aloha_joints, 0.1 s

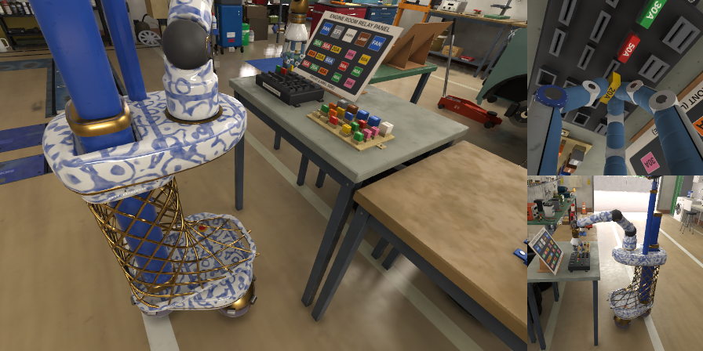R joints -58 53 -61 84 47 72 -9, 548 195 953, -1 0 -100, 100 0 -1, 3, tips 0 -16 146, 5 4 145, -5 4 145. Torso joints 535. Base. Camera -145 -663 1254, 44 63 -63, 85 -53 7
[-1.013, 0.917, -1.070, 1.474, 0.822, 1.249, -0.160, 0.02, 0.000, -0.016, 0.146, 0.005, 0.004, 0.145, -0.005, 0.004, 0.145, 0.535, 0.000, 0.000, 0.000]

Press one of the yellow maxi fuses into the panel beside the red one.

[-1.015, 0.923, -1.063, 1.490, 0.833, 1.224, -0.160, 0.21, 0.000, 0.010, 0.129, -0.026, -0.015, 0.116, 0.025, -0.014, 0.117, 0.535, 0.000, 0.000, 0.000]
